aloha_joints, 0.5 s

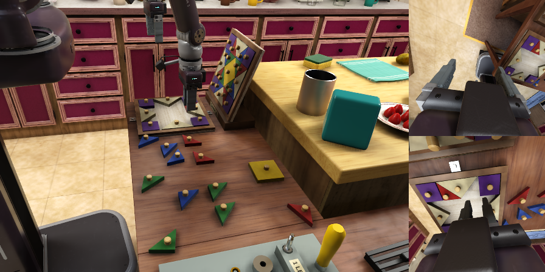R joints -19 53 26 80 0 21 26, 459 -49 64, 0 0 -100, -12 -99 0, 26. L joints 14 29 28 93 1 30 -14, 450 283 196, 1 0 -100, 0 -100 0, 94. Torso joints 794. Base. Camera 132 -820 502, 37 74 -55, 91 -42 5
[0.240, 0.503, 0.481, 1.619, 0.011, 0.527, -0.250, 1.00, -0.338, 0.927, 0.453, 1.394, -0.002, 0.361, 0.456, 0.28, 0.794, 0.000, 0.000, 0.000]

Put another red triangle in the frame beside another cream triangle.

[0.240, 0.503, 0.481, 1.619, 0.010, 0.526, -0.249, 1.00, -0.106, 0.810, 0.577, 1.582, 0.009, 0.168, 0.258, 0.28, 0.794, 0.000, 0.000, 0.000]
